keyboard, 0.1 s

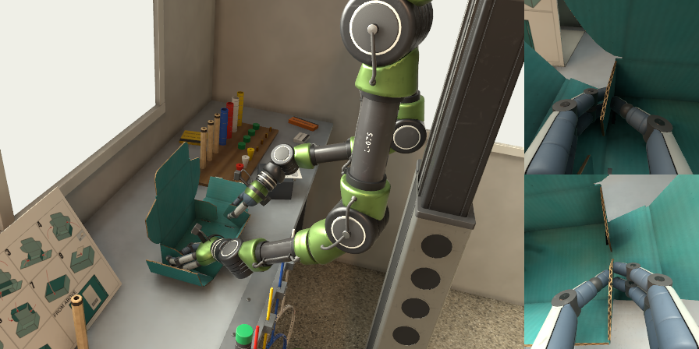R -14 865 1224, -55 82 16, 28 0 96, 0, tips 0 -7 145, 12 9 146, -12 7 146. L -158 887 1026, -84 50 20, 25 3 97, 0, tips 0 5 143, 12 -8 147, -12 -9 146. Base. Camera 920, 4 51 86, 100 -9 0

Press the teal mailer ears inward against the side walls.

-
